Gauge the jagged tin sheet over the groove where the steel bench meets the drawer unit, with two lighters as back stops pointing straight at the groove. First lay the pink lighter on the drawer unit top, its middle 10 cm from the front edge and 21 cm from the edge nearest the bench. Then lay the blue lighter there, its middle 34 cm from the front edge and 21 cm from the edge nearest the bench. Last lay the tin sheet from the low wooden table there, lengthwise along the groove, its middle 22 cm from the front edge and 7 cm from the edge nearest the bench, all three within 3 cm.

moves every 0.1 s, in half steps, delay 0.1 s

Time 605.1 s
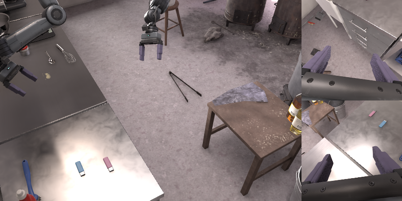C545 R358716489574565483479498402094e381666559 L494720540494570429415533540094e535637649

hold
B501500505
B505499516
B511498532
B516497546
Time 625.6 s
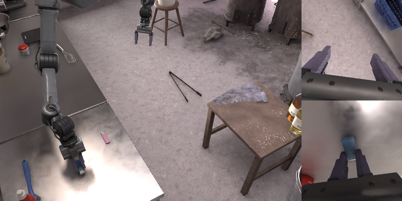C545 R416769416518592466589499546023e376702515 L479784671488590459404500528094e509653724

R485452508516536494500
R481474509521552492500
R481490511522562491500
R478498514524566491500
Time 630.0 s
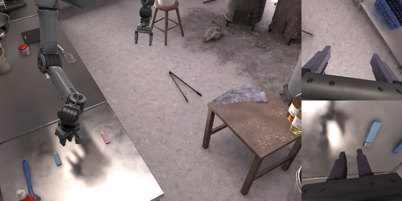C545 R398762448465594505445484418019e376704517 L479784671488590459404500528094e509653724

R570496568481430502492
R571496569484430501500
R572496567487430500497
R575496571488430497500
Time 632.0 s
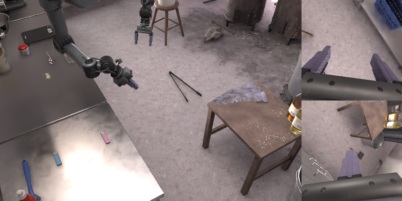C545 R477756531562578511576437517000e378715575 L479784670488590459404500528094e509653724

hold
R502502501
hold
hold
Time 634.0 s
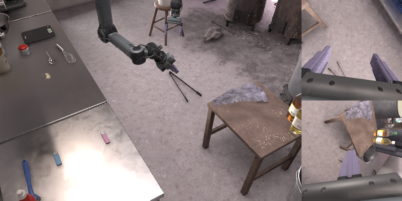C545 R535756563562577516575436519000e434715601 L536784701488590459404500529094e562653752

B530563500
B530564500
B529564500
B529562500
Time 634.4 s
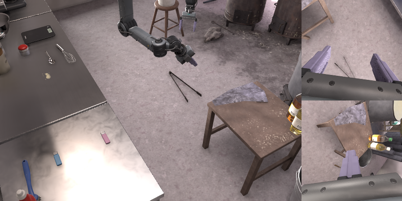C545 R563756578562577516575436519000e462715615 L564784716488590459404500529094e590653767

B528560499
B527558499
B526555500
B525551500
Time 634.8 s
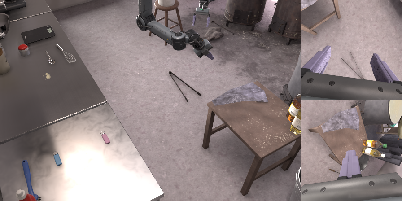C545 R589756592562577516575436519000e488715630 L590784730488590459404500529094e617653781

B523548500
B520544500
B518539500
B516534500
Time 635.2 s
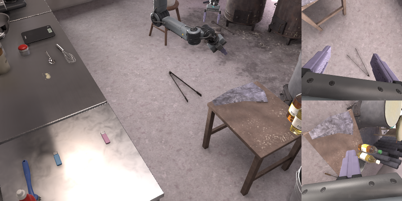C545 R609756603562577516575436519000e509715641 L611784741488590459404500529094e638653793

B513528500
B511523500
B508517500
B505510500
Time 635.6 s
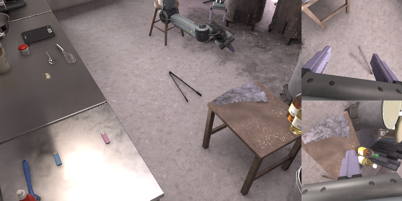C545 R621757609562577516575436519000e522715648 L622784747488590459404500529094e651653800

B502504500
hold
hold
hold
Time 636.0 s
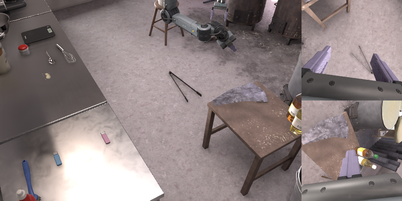C545 R622756610562577516575436519000e525715649 L624784748488590459404500529094e654653801

hold
hold
R500506500 L500506500
R500512500e500512500 L500512500e500512500
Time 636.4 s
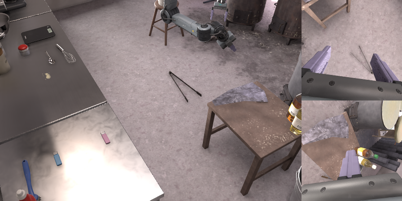C545 R622757610562577516575436519000e525715649 L624784748488590459404500529094e653653801

R500518500e500524500 L500518500e499520502
R500524500e501530498 L500524500e499526502
R500530500e500532500 L500530500e500530500
R500538500e500536500 L500538500e500538500
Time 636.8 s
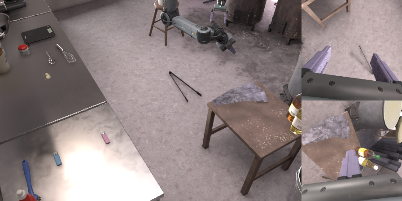C545 R622762610562577516575436519000e525719649 L624789748488590459404500529094e653657801

R500544500e499540502 L500544500e501544498
R500550500e499540502 L497548501e501548498
R500548500e497540501 L500548500e499548497
R500544500e497540501 L500546500e501544498
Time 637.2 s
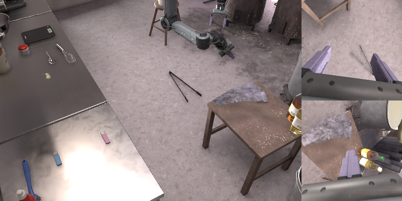C545 R622772610562577516575436519000e525728650 L624800748488590459404500529094e654666801

R500540500e499540502 L500540500e500540500
R500538500e500540500 L500538500e500538500
R500540500e500540500 L500540500e500538500
R500540500e500540500 L501540498e500540500
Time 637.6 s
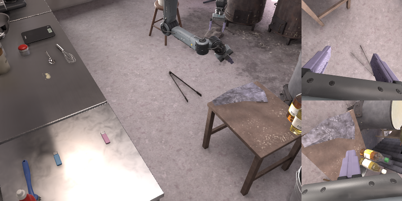C545 R622781610562577516575436519000e524737650 L624809748488590459404500529094e654676800

R500538500e500540500 L500538500e500538500
R500540500e500540500 L500538500e500538500
R500540500e500540500 L502538501e500538500
R500538500e500540500 L500538500e499538502
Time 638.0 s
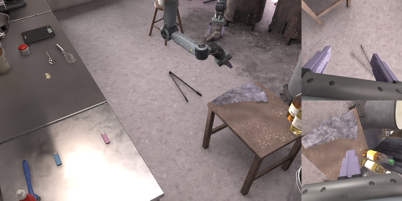C545 R622790610562577516575436519000e524746650 L624818748488590459404500529094e654685800

R500538500e500540500 L500540500e500540500
R500540500e500540500 L500540500e500540500
R500538500e500540500 L500540500e500540500
R500538500e500540500 L500538500e500538500
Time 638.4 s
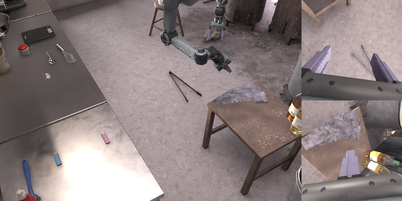C545 R622800610562577516575436519000e524757650 L624828748488590459404500529094e654696800

R500542500e500540500 L500542500e500542500
R500540500e500540500 L500540500e500540500
R500538500e500540500 L500538500e500538500
R500540500e500540500 L500540500e500540500
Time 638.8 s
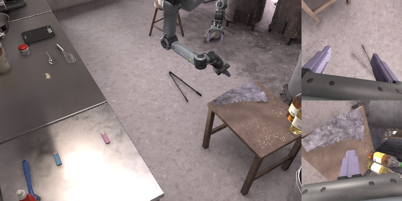C545 R622809610562577516575436519000e524766650 L624837748488590459404500529094e654705800

R500540500e500540500 L500540500e500540500
R500538500e500540500 L500538500e500538500
R500540500e500540500 L500540500e500540500
R500542500e500540500 L500542500e500542500
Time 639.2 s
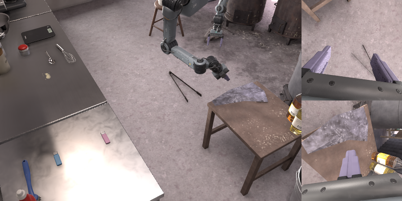C545 R622817610562577516575436519000e524773649 L624845748488590459404500529094e654712800

R500538500e502540501 L500538500e500538500
R500538500e502540501 L500538500e500538500
R502542501e500540500 L500542500e500542500
R500542500e498540499 L500542500e500542500
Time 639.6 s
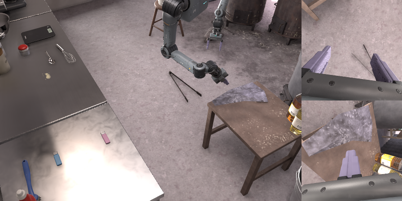C545 R622826610562577516575436519000e524782650 L624854748488590459404500529094e654721800

R498540499e500540500 L500540500e500540500
R500540500e500540500 L500540500e500538500
R502538501e500540500 L500538500e500538500
R500538500e500540500 L500538500e500538500
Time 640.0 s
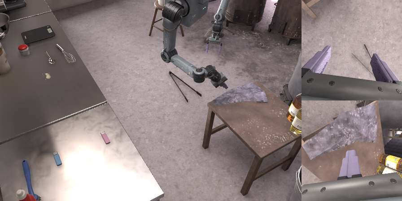C545 R622836610562577516575436519000e524793650 L624864748488590459404500529094e654732800

R500540500e500540500 L500538500e500538500
R500540500e500540500 L500538500e500538500
R500536500e500540500 L500536500e499536502
R500528500e503540499 L500530500e501532503
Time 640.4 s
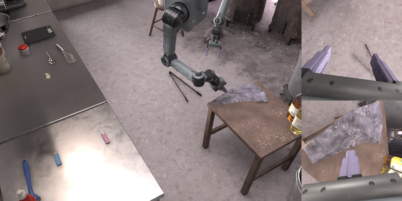C545 R622844610562577516575436519000e524800650 L624871748488590459404500529094e654739800

R500522500e503534499 L500524500e501524503
R500516500e503520499 L502516501e499516502
R500510500e500508500 L500510500
L500504500
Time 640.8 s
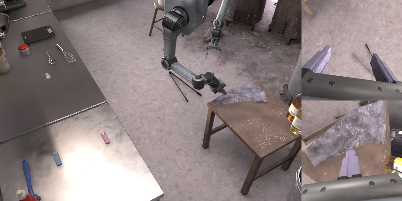C545 R622848610562577516575436519000e525807649 L624876748488590459404500529094e654744801

L500502500
hold
hold
R504506502
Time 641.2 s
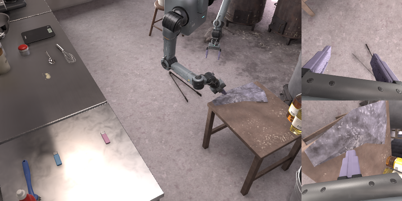C545 R622848610562577516575436519000e525807649 L624876748488590459404500529094e654745801

R509516504
R517530510
R524544516
R522550515
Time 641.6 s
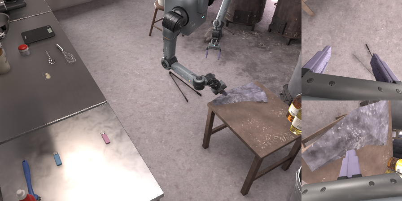C545 R625853611562577516575436519000e525807650 L624876748488590459404500529094e654745801

R516548512499498497500
R508536506
R502522501500500500500
hold
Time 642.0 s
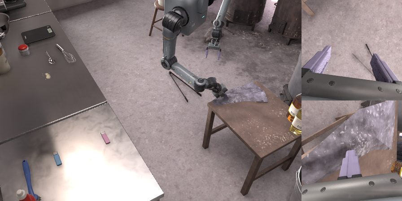C545 R628862614562576517574435520000e524807651 L624876748488590459404500529094e654745801

hold
hold
hold
R500502500
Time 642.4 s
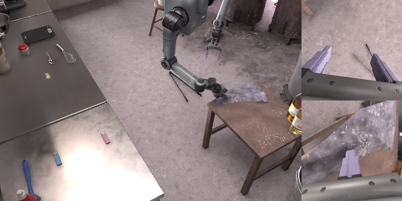C545 R628863614562576517574436520000e524807650 L624876748488590459404500529094e654745801

R500506500
R500510500
R500510500
R500510500
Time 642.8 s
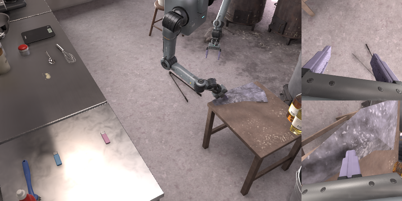C545 R628864614562576517574436520000e524807650 L624876748488590459404500529094e653745801

R500510500
R500510500
R500510500
R500500500
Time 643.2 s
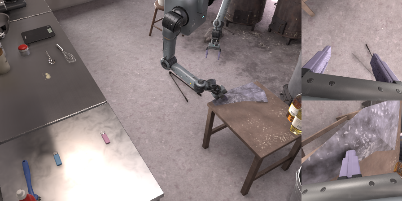C545 R628866614563576517574435520000e524807650 L624876748488590459404500529094e654745801

hold
hold
hold
hold
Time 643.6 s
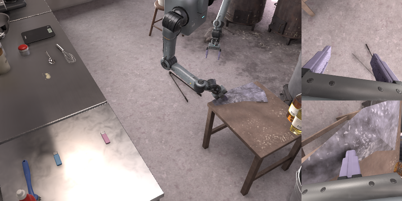C545 R628866614562576517574435519000e524807650 L624876748488590459404500529094e653745801

hold
R500504500
R499508497
R491508487
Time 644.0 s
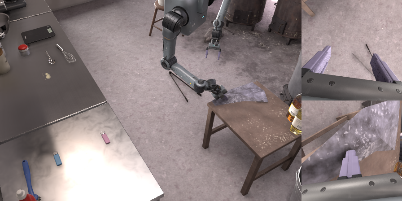C545 R628866614563576517574435519000e524807650 L624876748488590459404500529094e653745801

R481508474
R470508460
R461508451
R457508446
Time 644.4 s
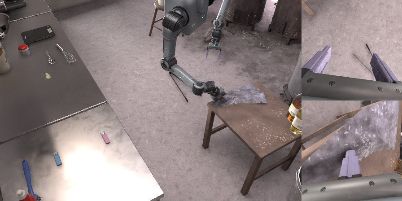C545 R625866608563576517573435520000e523807647 L624876748488590459404500529094e654745801

R457508446
R460508448
R463508452
R467508458
